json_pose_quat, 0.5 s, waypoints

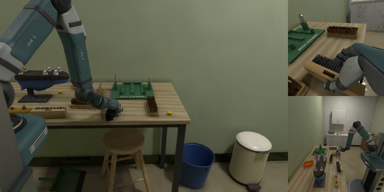R 480 -253 34, 68 19 -71, 12 -98 -15, 61, tips 15 9 124, 21 86 126, 4 85 126. Base. Camera -459 -412 522, 91 -2 -40, -1 -100 2
{"arm": {"position": [0.480, -0.253, 0.034], "rotation": [0.092, -0.923, -0.028, -0.372], "gripper": 0.061, "thumb": [0.015, 0.009, 0.124], "index": [0.021, 0.086, 0.126], "middle": [0.004, 0.085, 0.126]}, "base": [0.000, 0.000, 0.000]}

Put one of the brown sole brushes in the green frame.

{"arm": {"position": [0.480, -0.253, 0.045], "rotation": [0.090, -0.922, -0.029, -0.375], "gripper": 0.068, "thumb": [0.015, 0.005, 0.124], "index": [0.021, 0.089, 0.125], "middle": [0.004, 0.088, 0.126]}}
